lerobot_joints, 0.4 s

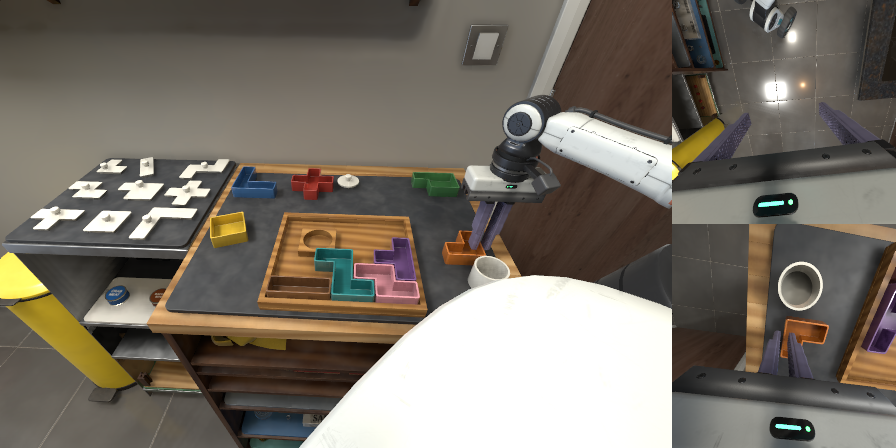R joints 108 118 -104 105 82 -94 39, 219 -607 42, 0 0 -100, 77 63 0, 14. L joints 11 112 -12 122 -72 79 -111, 323 417 127, 0 0 -100, -68 73 0, 128. Torso joints 360. Base. Head -48 40. Camera 127 -63 479, 52 -57 -64, -74 -67 0
{"right_j1.pos": 107.9, "right_j2.pos": 117.7, "right_j3.pos": -103.8, "right_j4.pos": 104.9, "right_j5.pos": 82.5, "right_j6.pos": -94.1, "right_j7.pos": 38.6, "right_grip.pos": 11, "left_j1.pos": 11.0, "left_j2.pos": 111.7, "left_j3.pos": -11.8, "left_j4.pos": 122.3, "left_j5.pos": -71.7, "left_j6.pos": 78.6, "left_j7.pos": -110.7, "left_grip.pos": 100, "t1.pos": 360.3, "forward.pos": 0.0, "left.pos": 0.0, "turn_left.pos": 0.0, "pan.pos": -47.7, "tilt.pos": 39.9}

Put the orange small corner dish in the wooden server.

{"right_j1.pos": 108.7, "right_j2.pos": 117.6, "right_j3.pos": -103.4, "right_j4.pos": 105.1, "right_j5.pos": 82.4, "right_j6.pos": -95.3, "right_j7.pos": 38.2, "right_grip.pos": 0, "left_j1.pos": 11.0, "left_j2.pos": 111.6, "left_j3.pos": -11.9, "left_j4.pos": 122.3, "left_j5.pos": -71.9, "left_j6.pos": 78.5, "left_j7.pos": -110.7, "left_grip.pos": 100, "t1.pos": 361.2, "forward.pos": 0.0, "left.pos": 0.0, "turn_left.pos": 0.0, "pan.pos": -47.5, "tilt.pos": 39.9}
